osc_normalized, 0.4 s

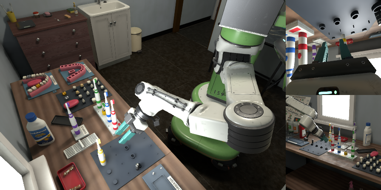R 718 -264 77, 60 -37 -71, 54 84 1, 37. Camera 1027 38 711, -61 -39 -68, -55 84 1

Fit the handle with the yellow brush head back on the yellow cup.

[0.361, 0.063, -0.060, 0.004, -0.001, -0.079, 0.21]
